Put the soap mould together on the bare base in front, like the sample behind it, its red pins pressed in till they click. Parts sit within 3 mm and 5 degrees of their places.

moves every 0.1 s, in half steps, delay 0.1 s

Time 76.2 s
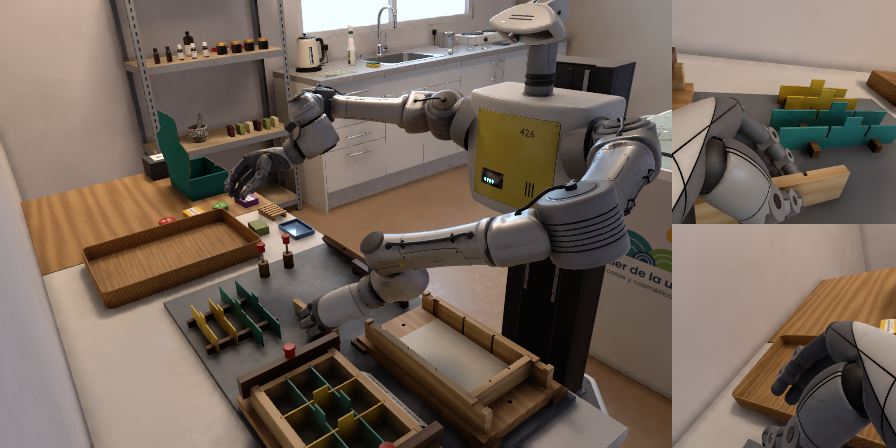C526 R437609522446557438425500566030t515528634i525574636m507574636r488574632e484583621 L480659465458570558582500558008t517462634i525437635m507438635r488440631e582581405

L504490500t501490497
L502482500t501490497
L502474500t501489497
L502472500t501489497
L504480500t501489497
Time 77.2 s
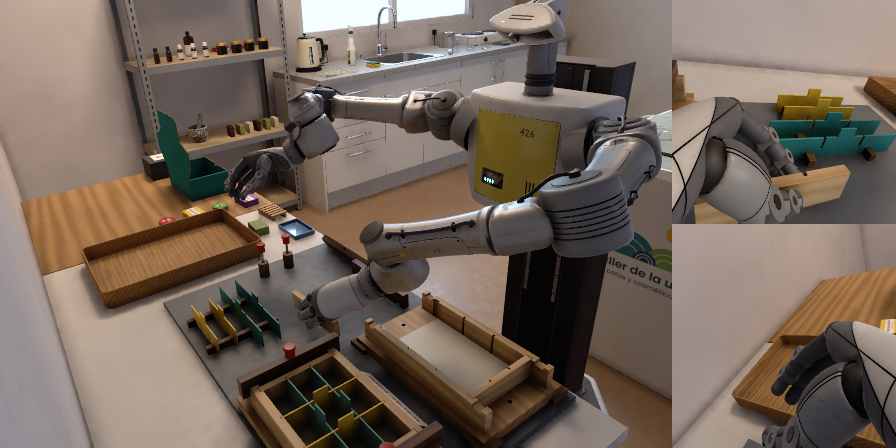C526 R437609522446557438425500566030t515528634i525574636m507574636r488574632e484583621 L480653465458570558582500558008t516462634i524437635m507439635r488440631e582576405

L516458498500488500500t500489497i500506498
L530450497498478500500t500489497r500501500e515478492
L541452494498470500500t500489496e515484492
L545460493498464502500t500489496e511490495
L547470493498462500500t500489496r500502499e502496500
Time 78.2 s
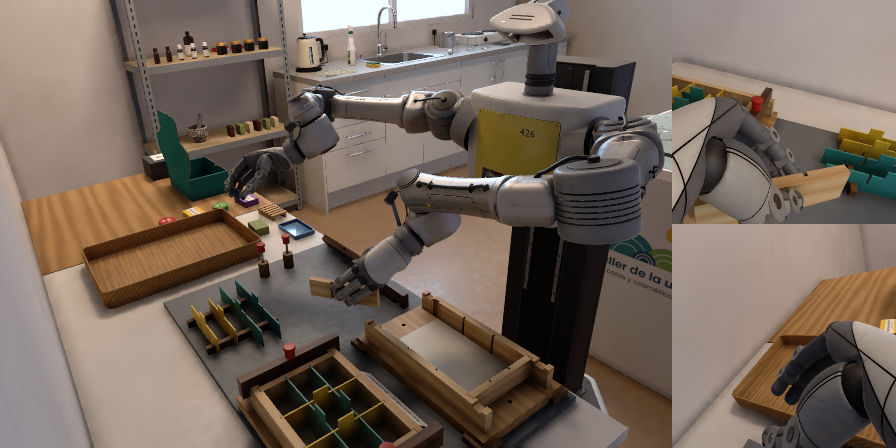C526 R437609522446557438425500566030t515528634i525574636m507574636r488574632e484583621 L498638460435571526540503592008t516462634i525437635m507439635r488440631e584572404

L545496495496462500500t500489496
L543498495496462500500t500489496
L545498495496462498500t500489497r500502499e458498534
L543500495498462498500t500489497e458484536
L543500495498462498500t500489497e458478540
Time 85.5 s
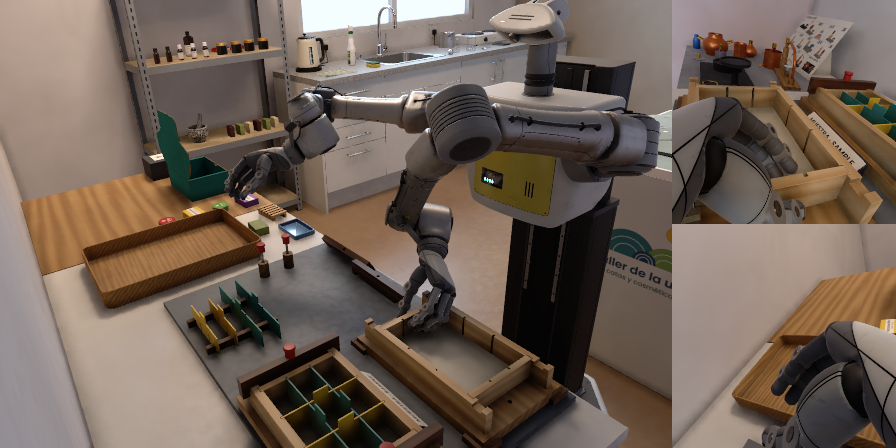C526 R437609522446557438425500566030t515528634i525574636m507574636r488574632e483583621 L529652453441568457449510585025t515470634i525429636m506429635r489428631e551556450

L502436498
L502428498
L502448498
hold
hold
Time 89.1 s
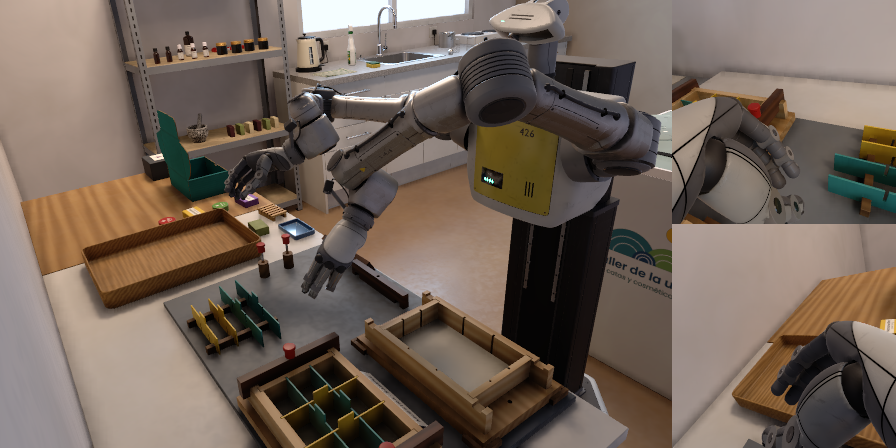C526 R437609522446557438425500566030t515528634i525574636m507574636r488574632e483583621 L479638463457590509529505595013t516465634i526435635m507436635r489457571e560541443

L442498512499528490500t500497499i500502499m500502499r500500499
L442498512497528490500t500499500i500501500m500499500r500500499
L442498512497528490500m500499500
L442498514497528492500t500500501i500499501r500500501
L442496514497528492500
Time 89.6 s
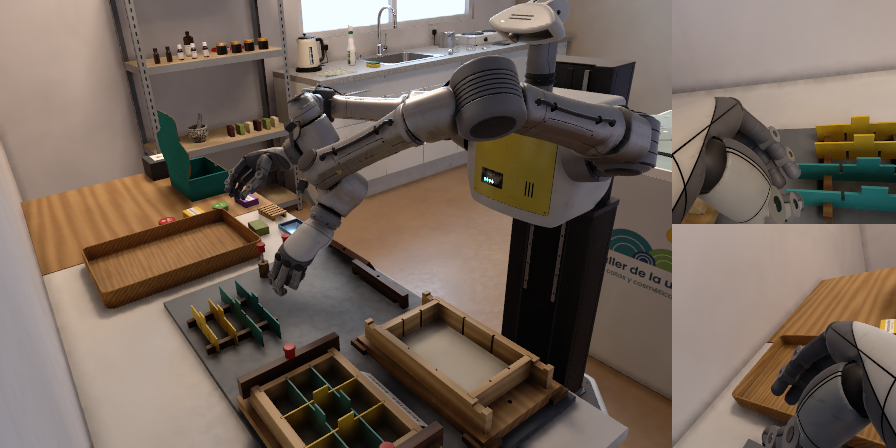C526 R437609522446557438425500566030t515528634i525574636m507574636r488574632e483583621 L462638467471594516554503584012t516464634i526436636m507435635r489457571e557547443

L444498514495528491500
L444498514495528491500
L442500514495528491500
L442502514495528491500
L442508516493528491500
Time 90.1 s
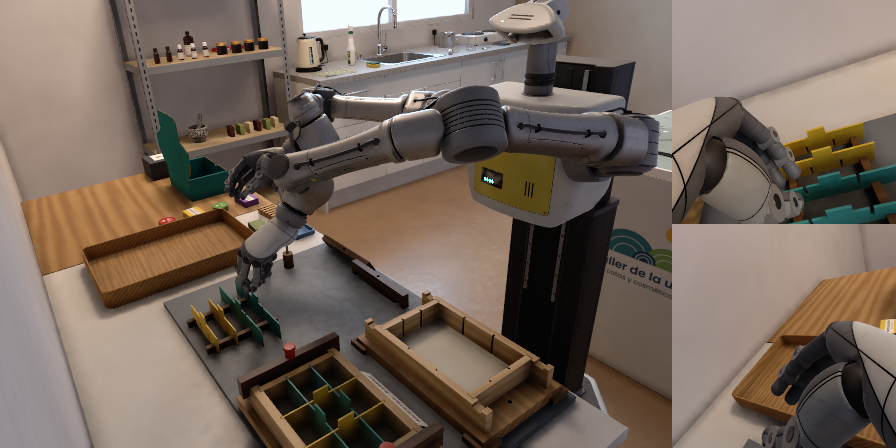C526 R437609522446557438425500566030t515528634i525574636m507574636r488574632e483583621 L449639470483597516572501570012t516463634i526435636m507435635r489457571e551559447

L446518514493526493500
L459532512494520495500
L475540507498514498500
L491530505
L500512502500502502500
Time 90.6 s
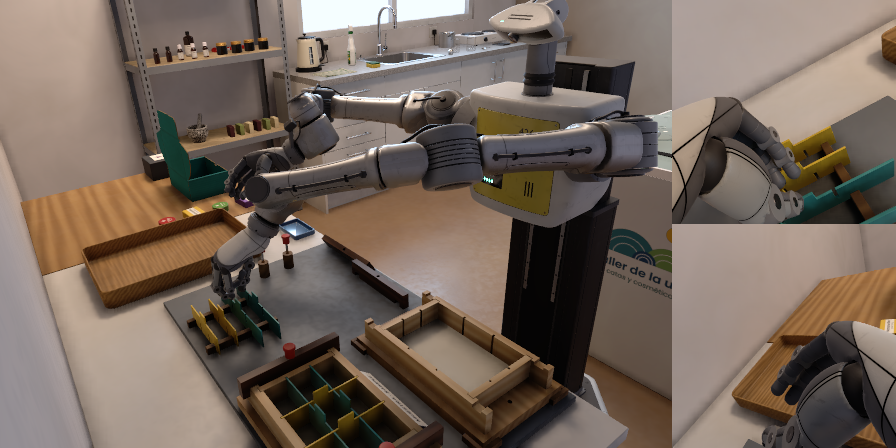C526 R437609522446557438425500566030t515528634i525574636m507574636r488574632e483583621 L439646473490598515582499557012t516463634i526435636m507435635r489457571e546573454

hold
hold
hold
hold
L506514501
L506530503
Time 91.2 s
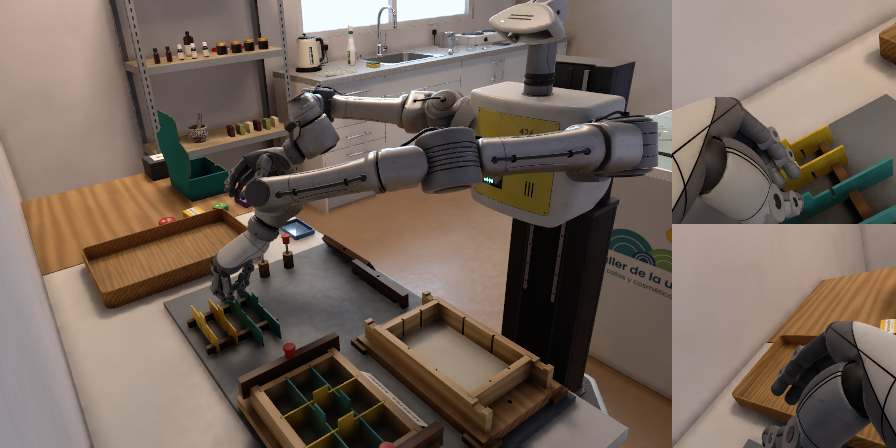C526 R437609522446557438425500566030t515528634i525574636m507574636r488574632e483583621 L439646473490598514582500557012t516463634i526435636m507435635r489457571e546574454

L506536503
L504524500
L504512498
hold
hold
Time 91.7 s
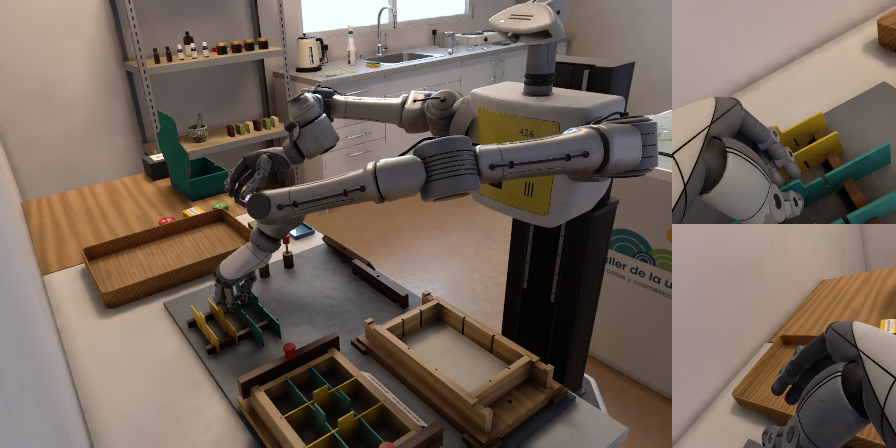C526 R437609522446557438425500566030t515528634i525574636m507574636r488574632e483583621 L439653473490598514582500557012t516463634i526435636m507435635r489457571e545577454

Lt500498500i500503500m500502500
Lt501495500i500506500m500505500
Lt501495500i500506500m500505500
Lt501495500i500507500m500505500
L504496500t501495500i500505499m500505500
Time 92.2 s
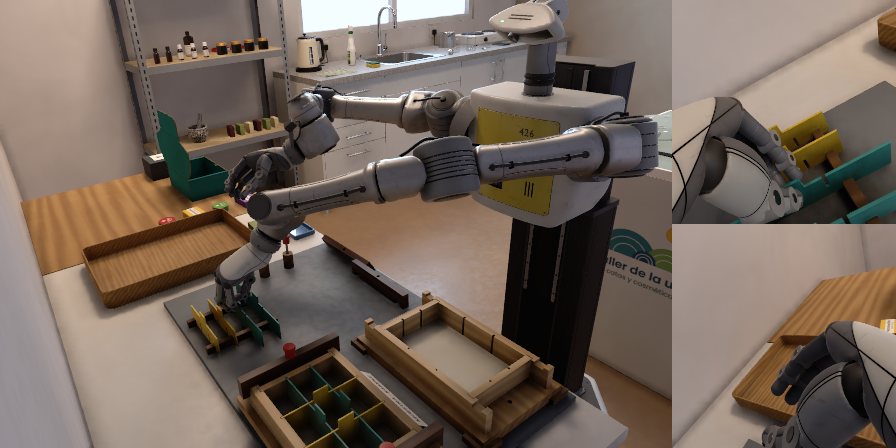C526 R437609522446557438425500566030t515528634i525574636m507574636r488574632e483583621 L439653473490598514582500557002t517459635i526441636m507440635r489457571e545577454

L504488500t500498499i499503498m500501499
L504480500t501493497i499504498m500502498r500500499
L504468500t501489496i498505498m500503498r500500497
L504462498t501489496
L504472498t501490497i498506498m499504498r500500497
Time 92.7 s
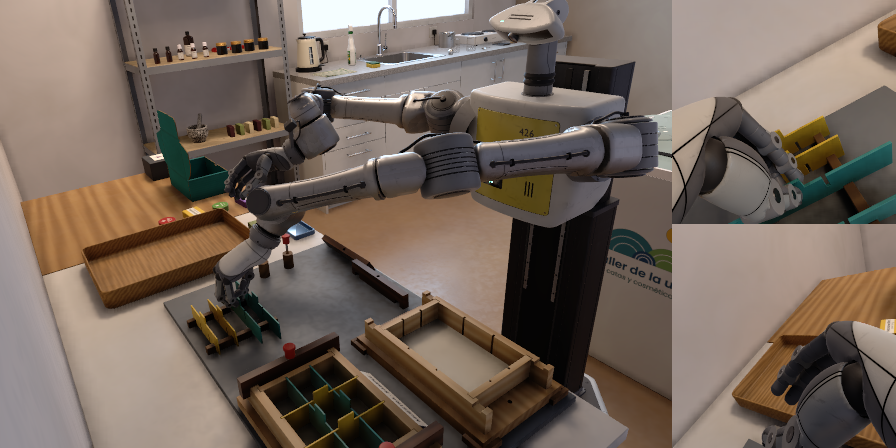C526 R437609522446557438425500566030t515528634i525574636m507574636r488574632e483583621 L439649473490598514582500557000t517458634i526443636m507442635r489457569e546574454

Lt501491497i499506498r500500497
Lt501491497r500500497
L504498500
L504494500t501490497r500499497
L508474499t501490497
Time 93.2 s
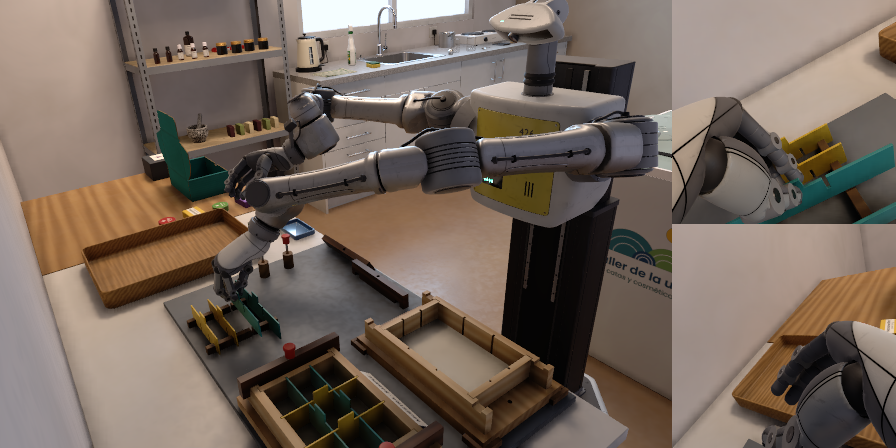C526 R437609522446557438425500566030t515528634i525574636m507574636r488574632e483583621 L439647473490598514582500557000t517457634i526443636m506442635r489457565e546573454

L517452496t500490497r500499497
L538436486t500490497r500499497
L563430479t500490497
L584442469498500500500t500490497r500499499
L596458466t500490497r500498499e553422439
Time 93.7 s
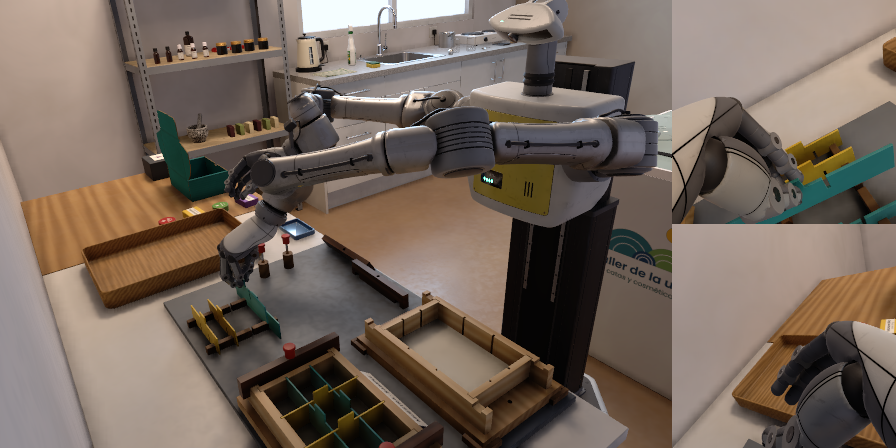C526 R437609522446557438425500566030t515528634i525574636m507574636r488574632e483583621 L448634470489598514582501557000t517457634i526443636m506442635r489455561e554557443

L602478465t500490497
L604490465500498498500t500490497
L607496463498498498500t500490497
L607498463t500490497
L607498463498500498500t500490497m500503499
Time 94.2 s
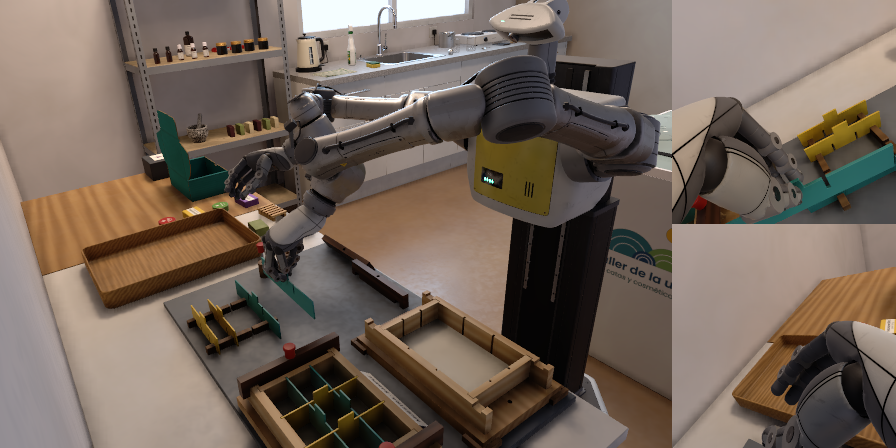C526 R437609522446557438425500566030t515528634i525574636m507574636r488574632e483583621 L473630461488598512581503558000t517457635i526443636m506442635r489453560e569541429

L607500463t500490497
L605500463498498500500t500491496
L605500463t500491496m500504498e567472459
L607500463t500491497e571476459
L607500461498500498500t500491497e573480460
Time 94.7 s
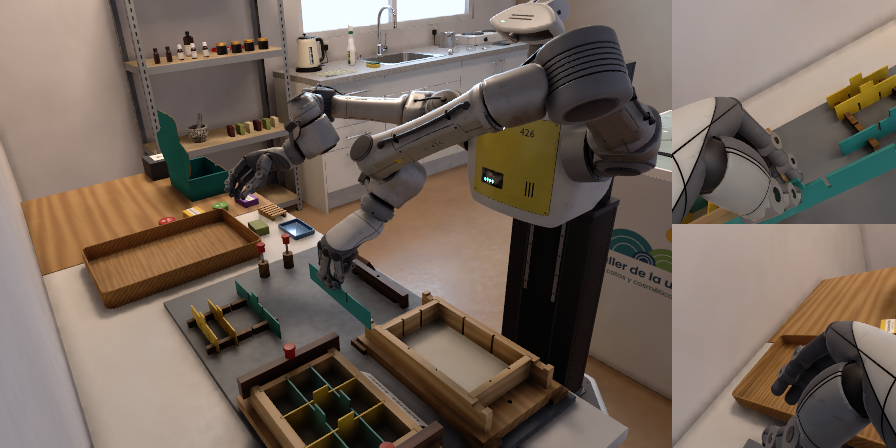C526 R437609522446557438425500566030t515528634i525574636m507574636r488574632e484583621 L499630452487598511581504559000t517457634i526443636m507442635r489453560e587533417

L607500461t500490497
L607500463t500490497
L607500463498498498500t500490497
L605500463t500490497
L605500463498500500500t500490497e596498470
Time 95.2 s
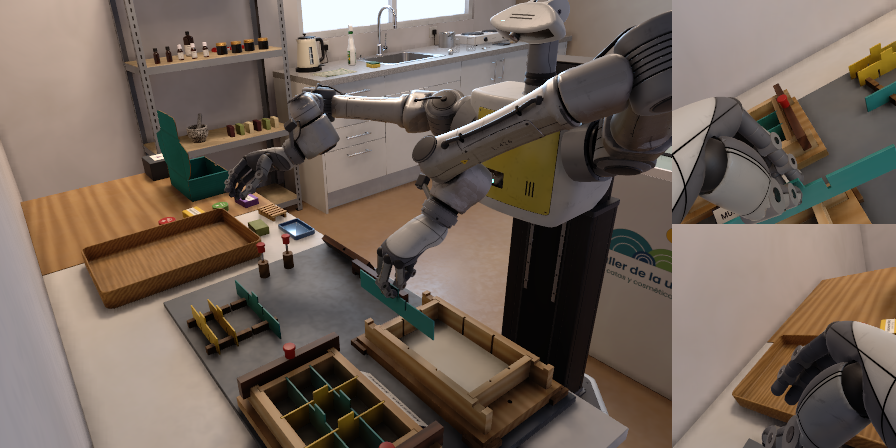C526 R437609522446557438425500566030t515528634i525574636m507574636r488574632e484583621 L525630443487599510581505559000t517457634i526443636m507442635r489453560e610530407

L605502463498500500500t500490497
L598508466t500490497
L586516471t500490497
L552526481t500490497
L521530492t500490497
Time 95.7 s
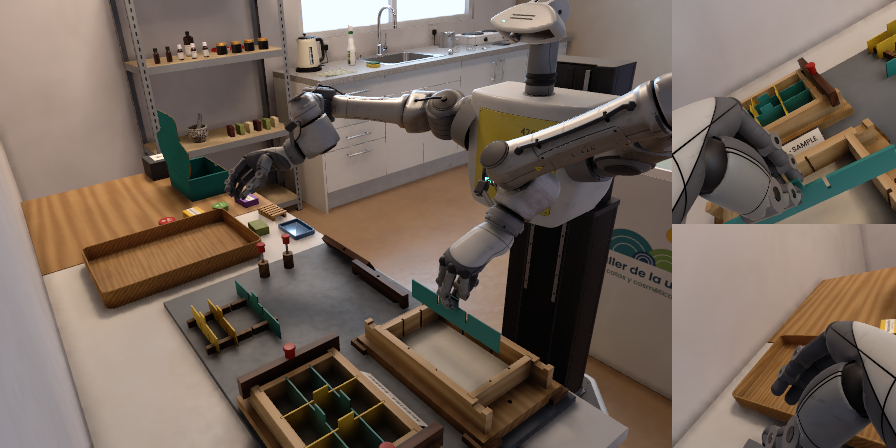C526 R437609522446557438425500566030t515528634i525574636m507574636r488574632e484583621 L549632435486599509581506559000t517457635i526443636m507442635r489453560e632534401

L502522498t500490496
L500508502t500490496
Lt500490497
Lt500490497
L502498500498498500500t500490497
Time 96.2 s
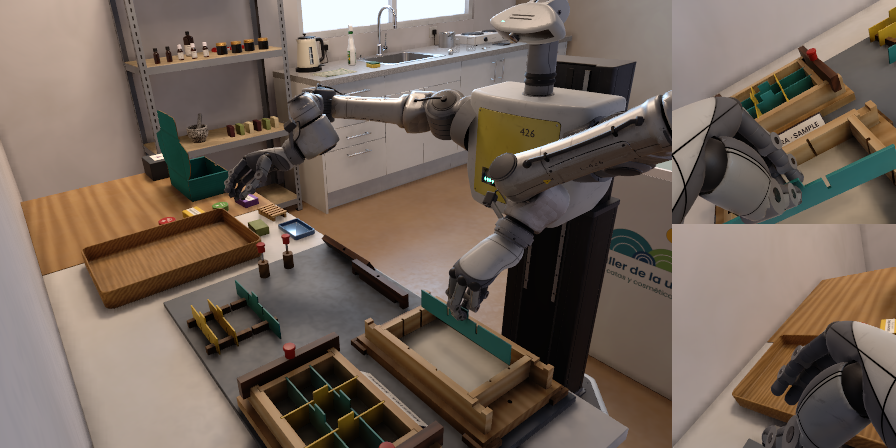C526 R437609522446557438425500566030t515528634i525574636m507574636r488574632e483583621 L550636434487599509581505559000t517457634i526443636m507442635r489453560e630535400

L502500500t500490497
L502502502498496500500t499490497
L502502502498496502500t499490497
L502502502498496502500t499490497
L504504502498498500500t499490496
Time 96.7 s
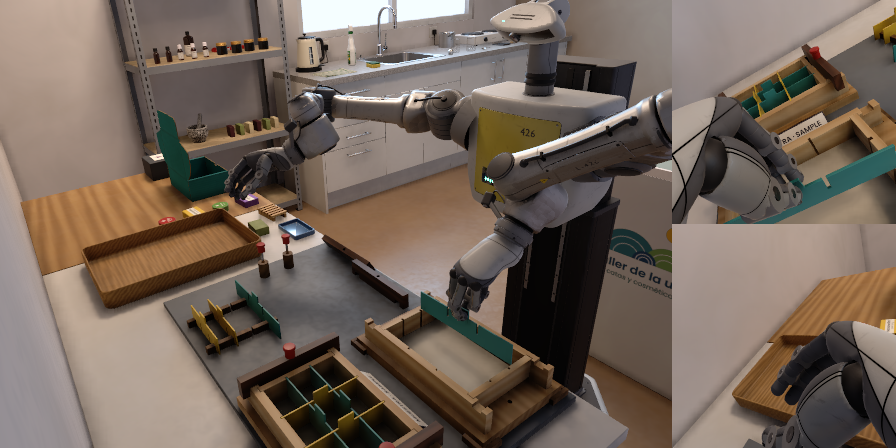C526 R437609522446557438425500566030t515528634i525574636m507574636r488574632e483583621 L549636434486599507579507561000t517457635i526443636m507442635r489453560e628536400

L504506502t499490496
L502506502t499490497e483498504
L500504500t499490497e485498504
L500502502t499490497e490502501
L502502502t499490497
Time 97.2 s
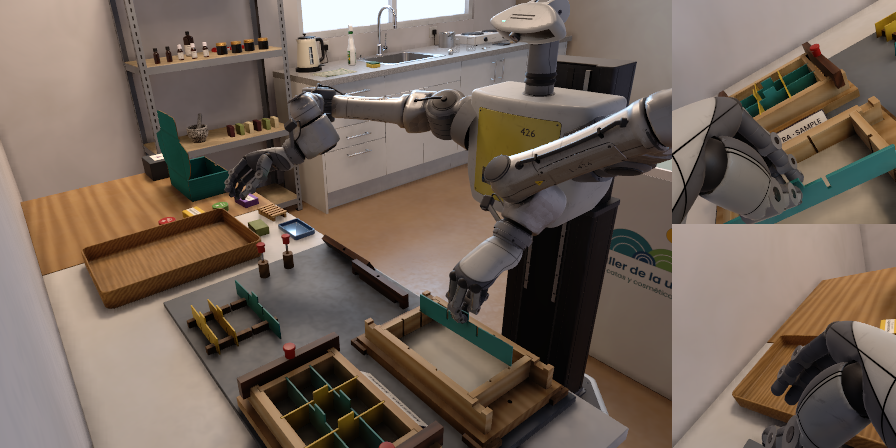C526 R437609522446557438425500566030t515528634i525574636m507574636r488574632e483583621 L549638435487599506579507562000t517457634i526443636m507442635r489453560e625535400

L502504502502500502500t499490497
L504504500504500502500t499490497
L504506498504500502500t499490496
L504508496504500502500t499490496
Lt499490497
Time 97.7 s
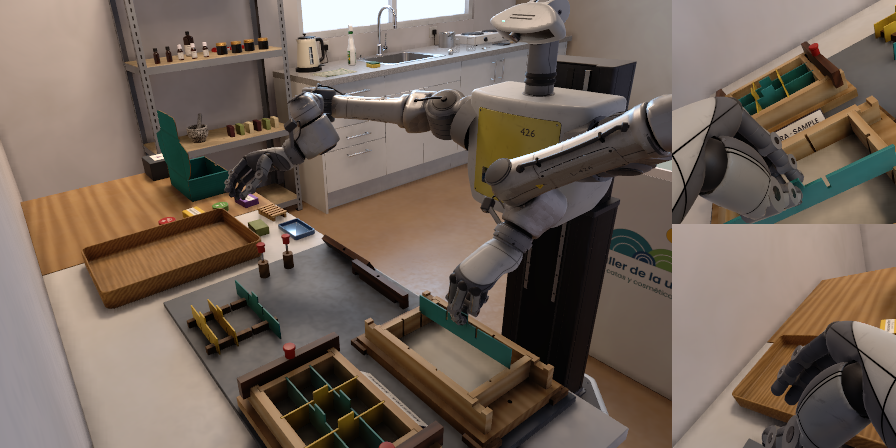C526 R437609522446557438425500566030t515528634i525574636m507574636r488574632e483583621 L550639435485599508579506562000t517457634i526443636m507442635r489453560e627538399

Lt499490497
Lt499490497
Lt499490496
L502500500t499490496
L502510500t499490497
L500522500502500498500t499490497m500503499
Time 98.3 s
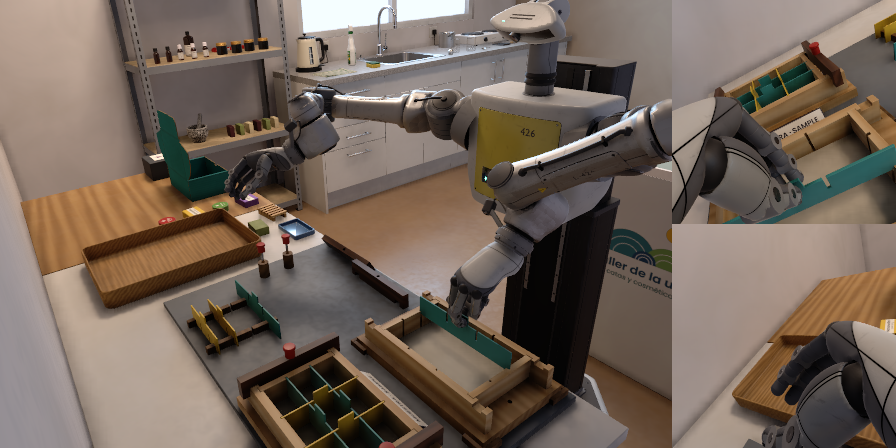C526 R437609522446557438425500566030t515528634i525574636m507574636r488574632e483583621 L550641434485598509578506562000t517457634i526443636m507442635r489453560e626538398

L500530500t499490497
L502530498t499490497
L502526500t499490496
L502518500t499490496
L502508500t499490496m499504498
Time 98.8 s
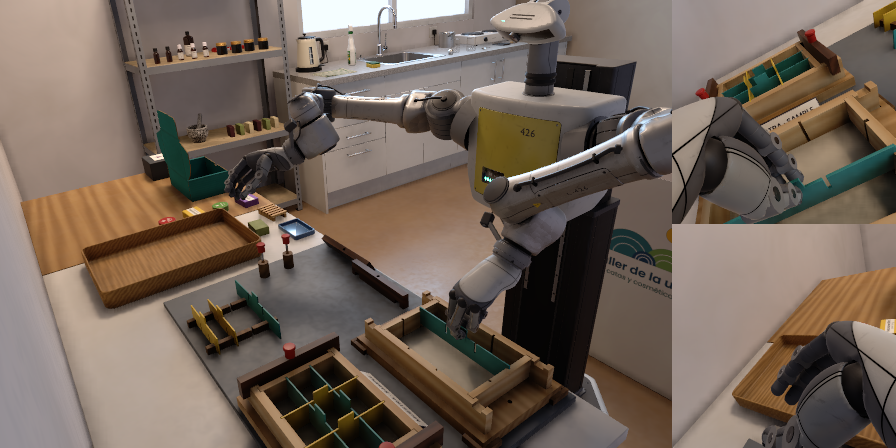C526 R437609522446557438425500566030t515528634i525574636m507574636r488574632e483583621 L549648434486599510579505562000t517457634i526443636m507441635r489453560e623543397

Lt499490497
Lt499490497
Lt499490497
Lt499493498i499504499m500503499
Lt500498499i500501499m500501499
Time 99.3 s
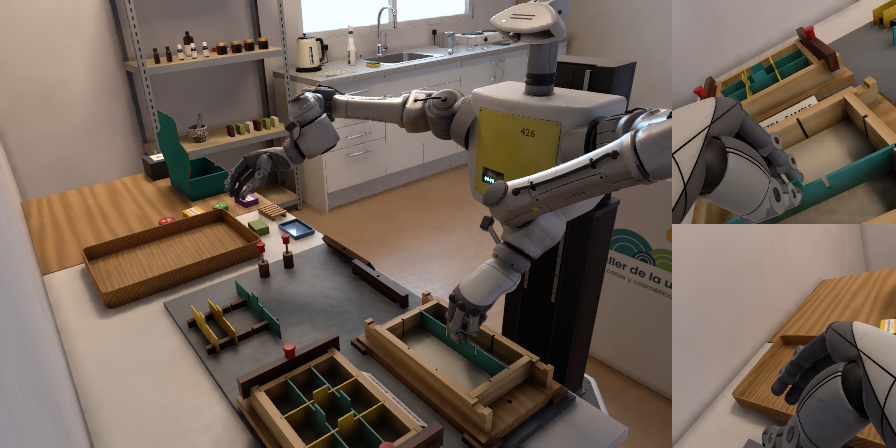C526 R437609522446557438425500566030t515528634i525574636m507574636r488574632e483583621 L549648434486598510579505562000t517458634i526443636m507442635r489453560e622544397

Lt500501500i500499500m500499500
hold
Li500499500m500499500
Lt500501500i500499500m500499500
Lt500503500i500497500m500497500
Lt499507500i500492500m500494500r500502503
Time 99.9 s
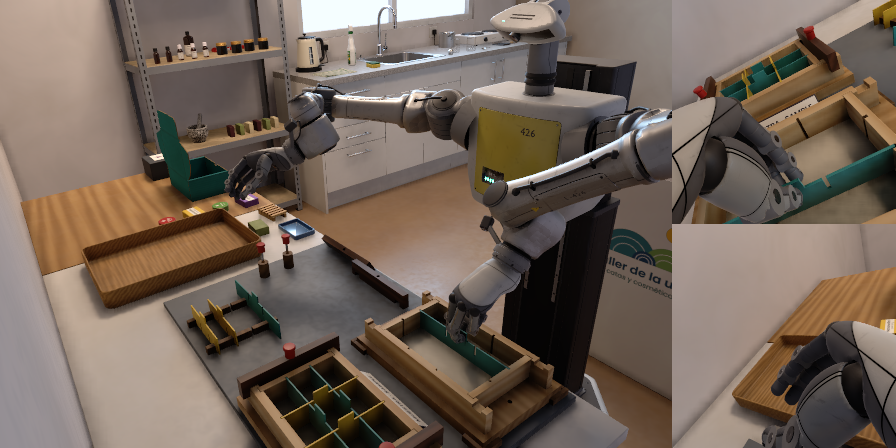C526 R437609522446557438425500566030t515528634i525574636m507574636r488574632e483583621 L549648434486598510578505562003t517460634i526441636m507440635r489453560e623544397

Lt499505500r500503507
Li500496500r500503507
Lr500501506
Lr500500504
L502496500r500500503
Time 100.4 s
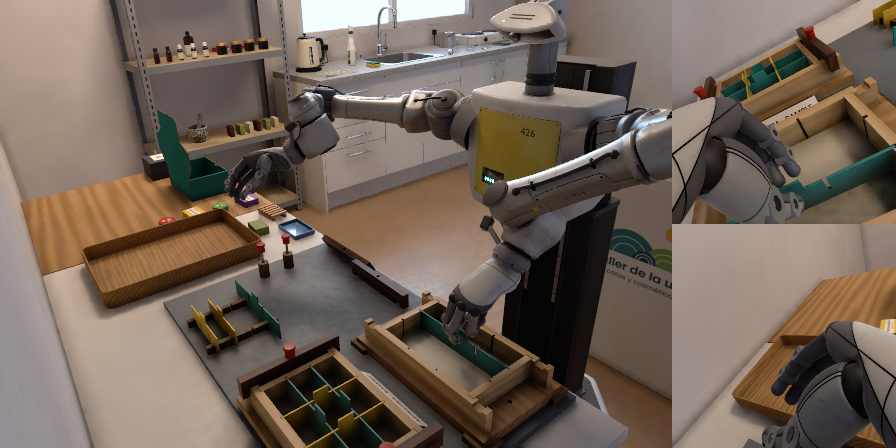C526 R437609522446557438425500566030t515528634i525574636m507574636r488574632e483583621 L549648434486598510578505562015t516465634i526434636m507434635r489456569e623544397

L502474500e507478509
L498450504
L468450517502500502500r500500501
L437468529506502505500
L412486537508502505500
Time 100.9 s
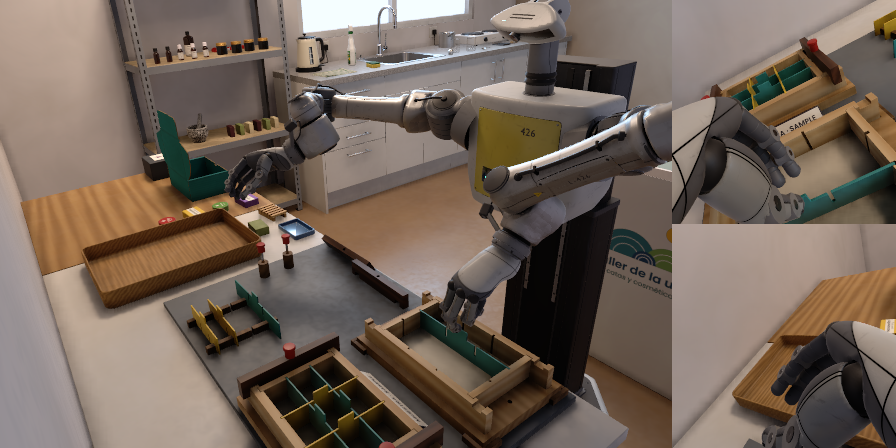C526 R437609522446557438425500566030t515528634i525574636m507574636r488574632e484583621 L543640437484598512579505562015t516465634i526434636m507434635r489456571e620538400

L405494540510502505500e413504523
L405498542509502507500e411506527
L405498544509502507500
L405498542507502507500
L405498542509502507500
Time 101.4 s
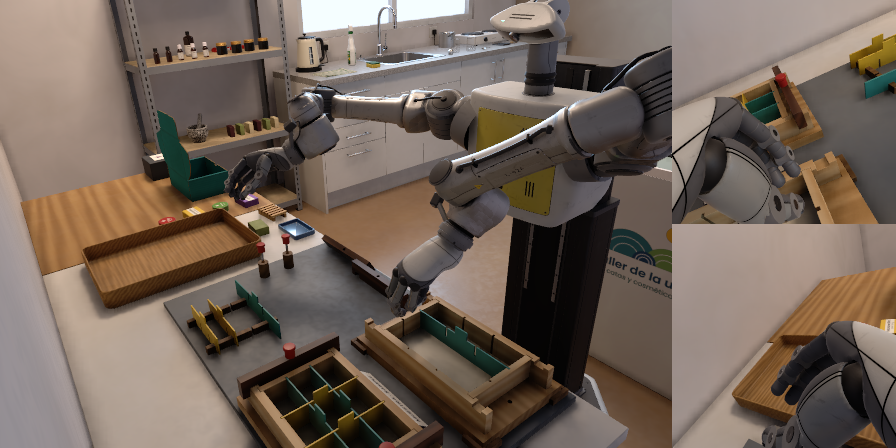C526 R437609522446557438425500566030t515528634i525574636m507574636r488574632e483583621 L518639448481596519579504561015t516465634i526434636m507434635r489456571e598539406

L405498542509502507500
L405500540509502507500e430522533
L405500540509502507500
L407498540509502507500
L407498540509502507500
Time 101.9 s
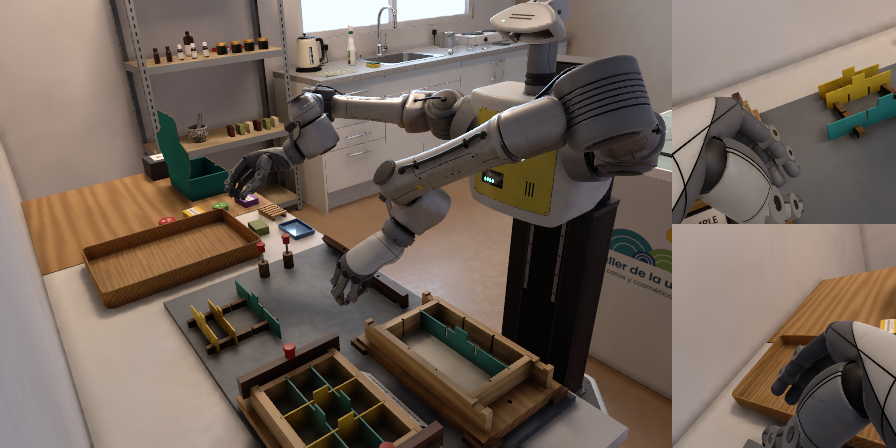C526 R437609522446557438425500566030t515528634i525574636m507574636r488574632e483583621 L495639458478594527580502559015t516465634i526434636m507434635r489456571e581545415

L405498540507502507500
L405500540507500507500
L405498542509500507500
L405498540509502507500e443542546
L405500540509502507500e445546548
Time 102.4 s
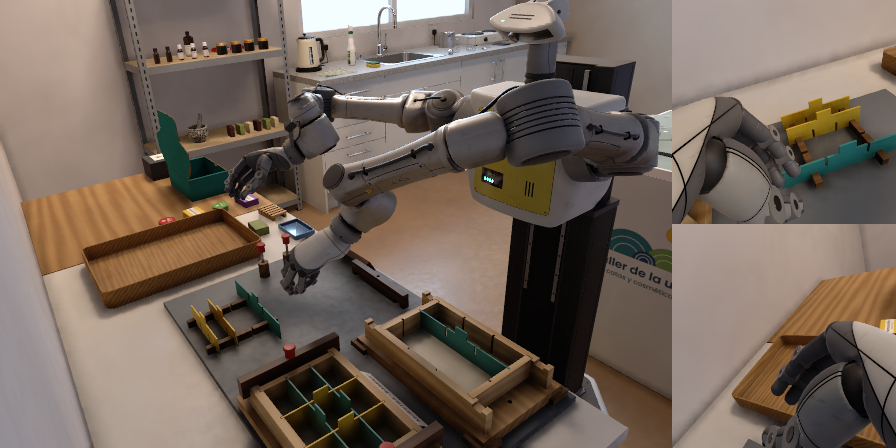C526 R437609522446557438425500566030t515528634i525574636m507574636r488574632e483583621 L470639469475591534581501559015t516465634i526434636m507434635r489456571e566553426

L405506538509502509500e444556550
L412514537509502507500e449566549
L435526525505500507500e460566538
L460532516504500504500e473554527
L485524506e484536514
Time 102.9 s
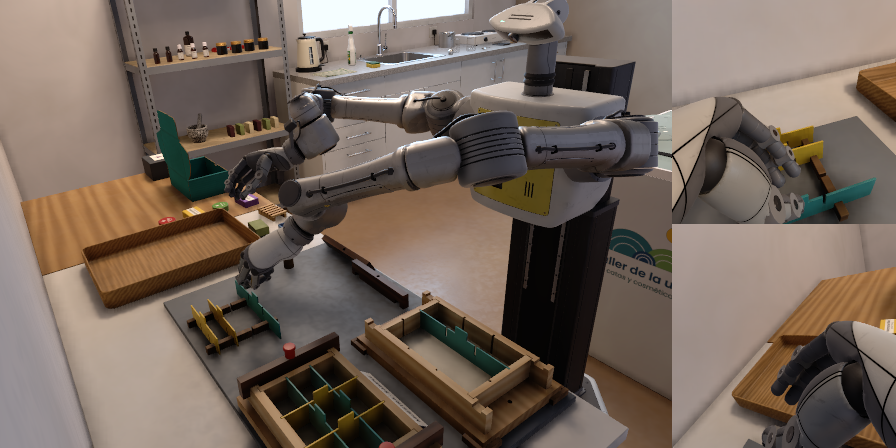C526 R437609522446557438425500566030t515528634i525574636m507574636r488574632e483583621 L448643478472587540582500557015t516465634i526434636m507434635r489456571e555567436

hold
hold
hold
L504512498500498502500
L504526498
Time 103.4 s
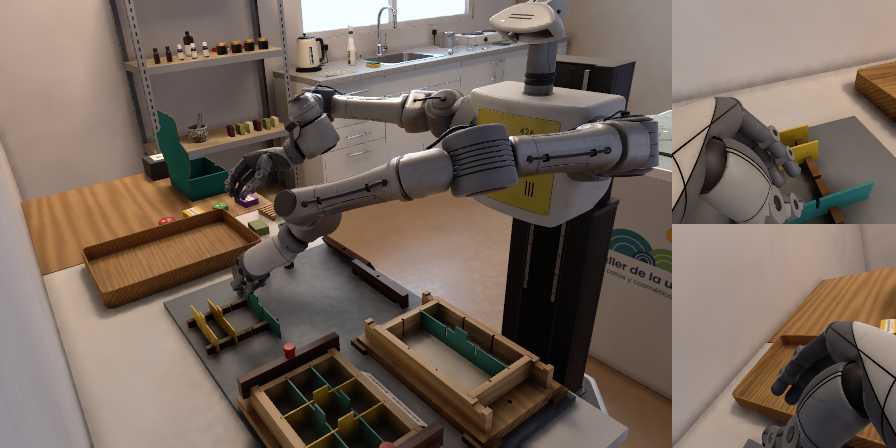C526 R437609522446557438425500566030t515528634i525574636m507574636r488574632e483583621 L447645479471587540582501557015t516465634i526434636m507434635r489456571e554568437

L504534498
L504530498
L504524500
L504516500
hold
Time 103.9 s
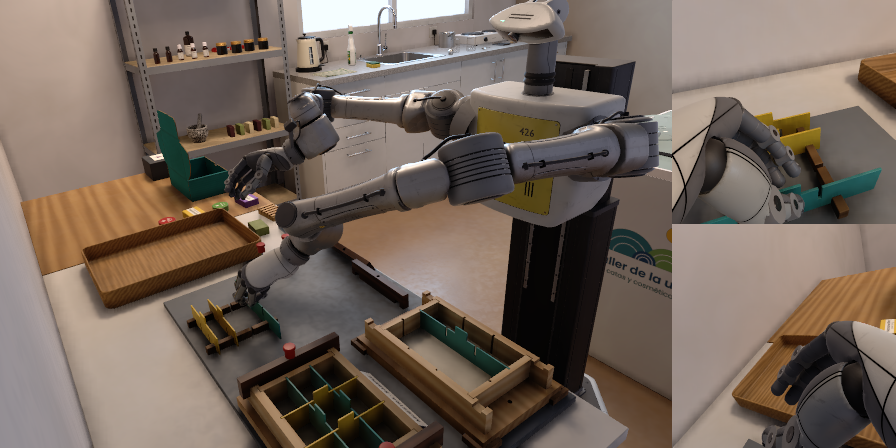C526 R437609522446557438425500566030t515528634i525574636m507574636r488574632e483583621 L447653479470587540582501558015t516465634i526434636m507434635r489456571e553572438

hold
hold
Lt501496500i499505500m500504500
Lt501495500i499507500m500505500
Lt501495500i500507499m500505500
Lt501495500i500507499m500505500
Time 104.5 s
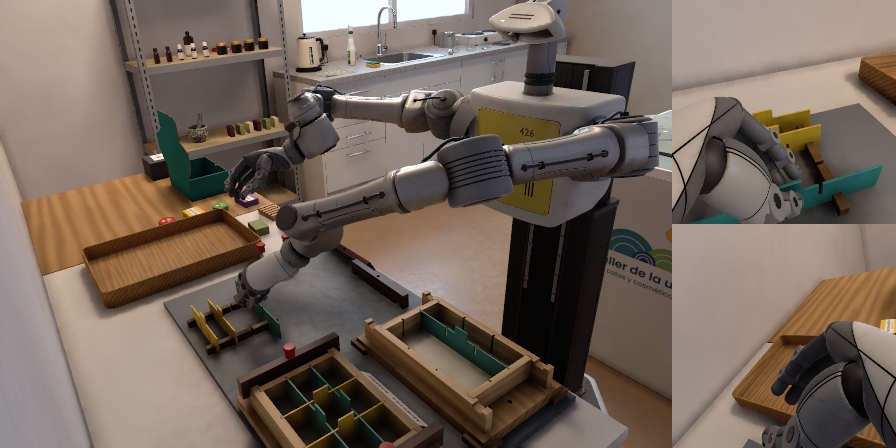C526 R437609522446557438425500566030t515528634i525574636m507574636r488574632e483583621 L447654479470587540582501558007t517461634i525439636m507438635r489456571e553573438

Lt501495500m500505500
Lt500499500i500501500m500505500
Lt500496498i499502499m500501499r500500499
Lt501491496i499504498m500502497r500500497
Lt501489496
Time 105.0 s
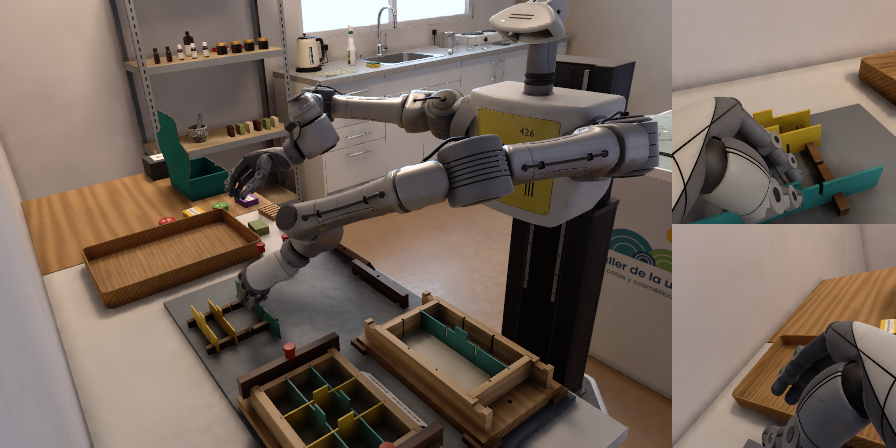C526 R437609522446557438425500566030t515528634i525574636m507574636r488574632e483583621 L447654479470587540582501558000t517459634i526443635m507442635r489456571e553573438

Lt501490497i499505498m500503498r500500497
L504494500t501491497r500500497
L504484500t500491497r500500497
L504474500t500491497r500500497
L504464500
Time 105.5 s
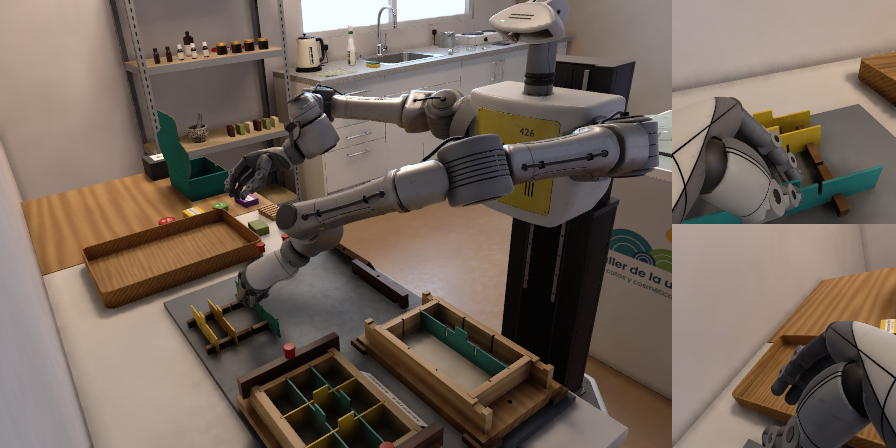C526 R437609522446557438425500566030t515528634i525574636m507574636r488574632e483583621 L447652479470587540582501558000t517458634i526443635m507442634r489456566e553571437

L504466500t500491497r500499497
Lt500491497r500499497
L504494500t500491497
Lt500491497r500499498
Lt500491497
L506486499t500491497r500499499
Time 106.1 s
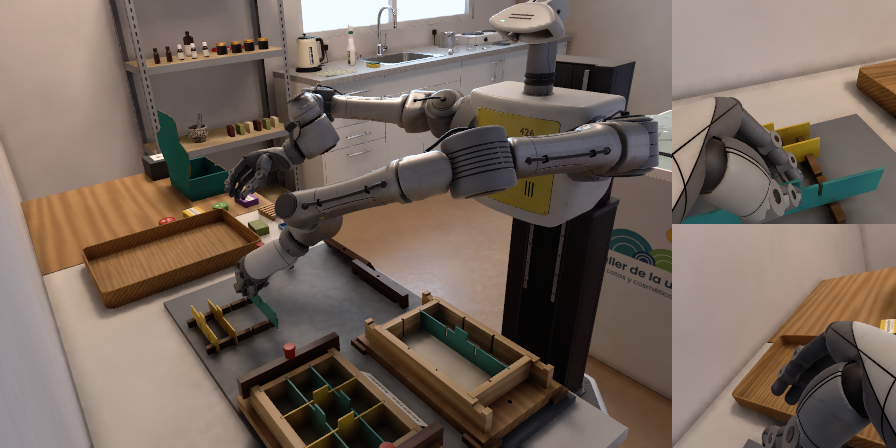C526 R437609522446557438425500566030t515528634i525574636m507574636r488574632e483583621 L447647479470587540582501558000t517458634i526443635m507442634r489455561e554569437

L510466497t500491497r500499499
L526446487t500491497
L549438475t500491497m499503499
L573444460t500491497
L587460453500498500500t500491497
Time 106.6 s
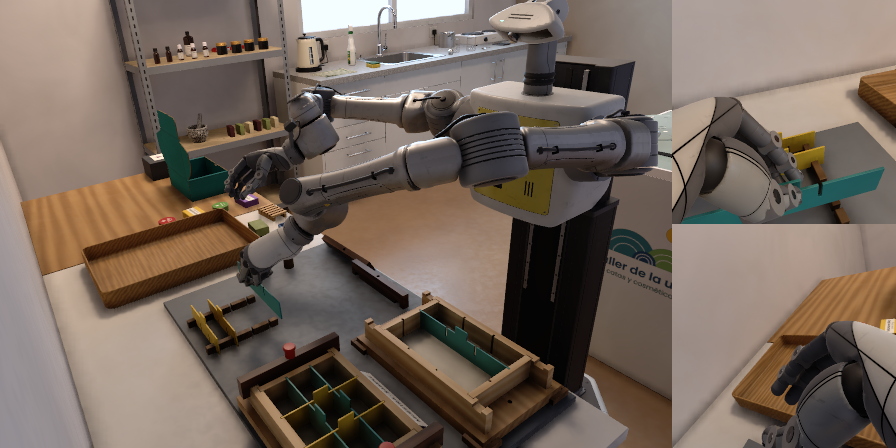C526 R437609522446557438425500566030t515528634i525574636m507574636r488574632e483583621 L453637475470586540581502558000t517457634i526443635m507442635r489454560e561558429

L594478450t500491497e562454444
L596492450498500500500t500491497
L596498448498500500500t500491498
L598502448t500492498
L598502446t500491497
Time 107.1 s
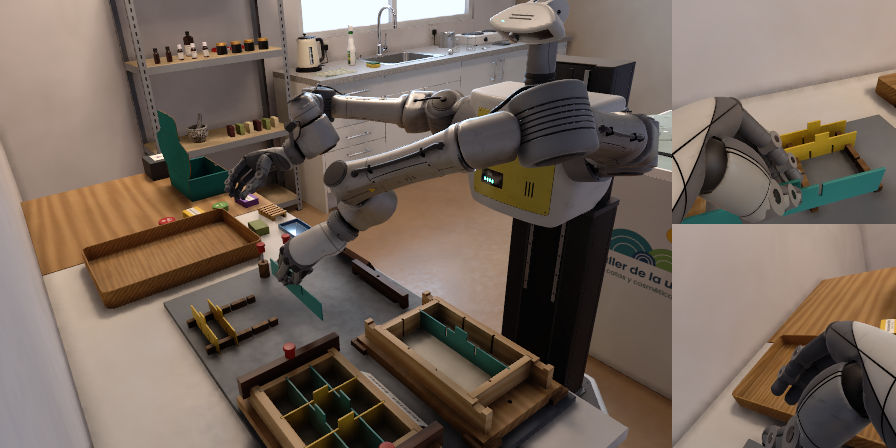C526 R437609522446557438425500566030t515528634i525574636m507574636r488574632e484583621 L476633462468586539581503559000t517457634i526443635m506442635r489454560e579549414

L598502448500498498500t500491497
L598500448t500492497e579488454
L598502448t500492497i498506498
L598500448498500498500t500492497
L598502448t500491497
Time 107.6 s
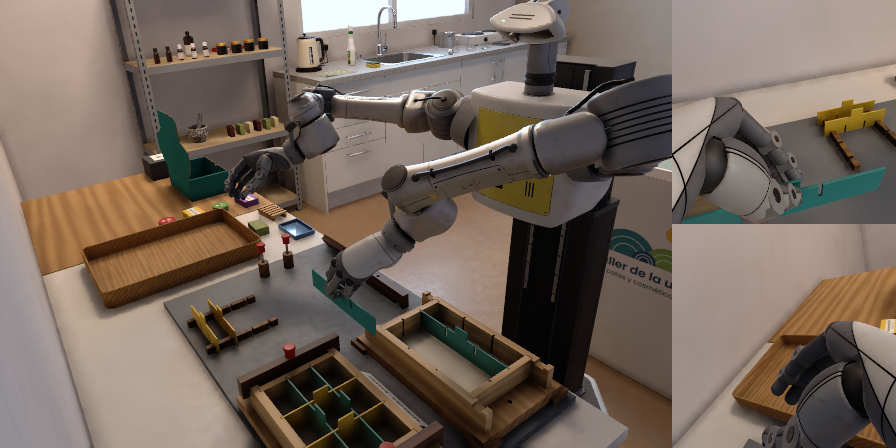C526 R437609522446557438425500566030t515528634i525574636m507574636r488574632e484583621 L500633449468586539580503560000t517458634i525443635m506442635r489454560e601547401

L598502448t500491497
L598502448500498500500t500491497e599494474
L596500448t500491497
L596500448t499491497
L594500450t499491497
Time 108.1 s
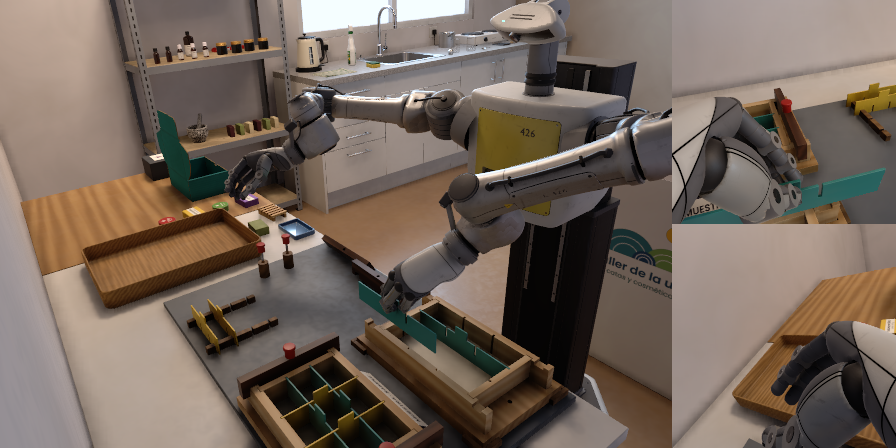C526 R437609522446557438425500566030t515528634i525574636m507574636r488574632e484583621 L524633436467587537579504561000t517458634i525443635m506442635r489454560e629546395

L587502453498500498500t499491497
L566508465t499491497
L534518484t499491497
L510522497t499491497
Lt499491497
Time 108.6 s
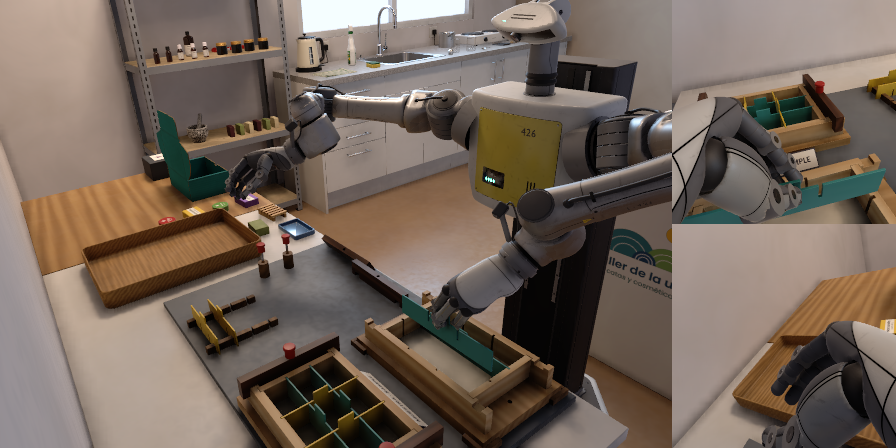C526 R437609522446557438425500566030t515528634i525574636m507574636r488574632e483583621 L540635427467587537579504561000t517458634i525443635m506442635r489454560e644548394

L502504500t499491497
Lt499491497
Lt499491497
Lt499491497
L500498502t499491497
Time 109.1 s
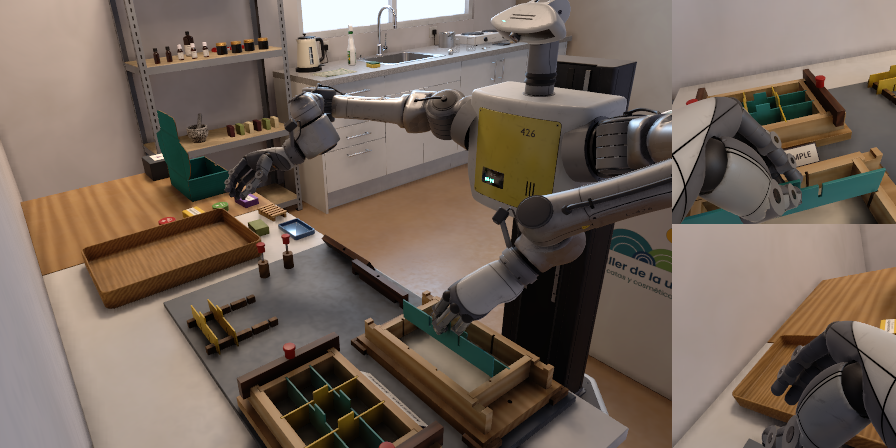C526 R437609522446557438425500566030t515528634i525574636m507574636r488574632e483583621 L540637427468587537579504561000t517458634i525443635m506442635r489454560e644548394

Lt498491497
Lt498491497
L502498502t498491497
Lt498491497
Lt498491497
Lt498492497
L502500502500498500500t498492497
L500502502t498491497m500502499
